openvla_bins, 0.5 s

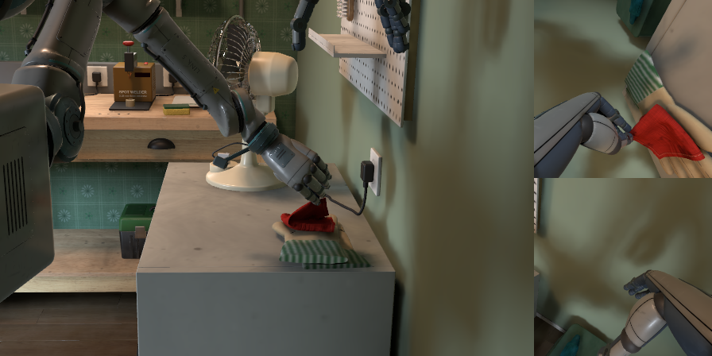R 95 -160 856, -2 96 27, 100 1 5, 93, tips 15 -10 122, 21 103 119, 4 105 123, -13 105 119, -28 101 98. L 91 34 1385, 57 51 64, -49 -41 77, 0, tips 15 -42 124, 21 -55 121, 4 -49 124, -13 -48 119, -28 -50 106. Camera 501, 2 -96 -27

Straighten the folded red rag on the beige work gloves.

128 128 128 128 128 128 255 128 128 128 128 128 128 128 128 128 128 128 128 128 128 128 126 126 127 130 128 126 0 129 116 122 127 132 126 128 131 126 128 128 128 128 128 128
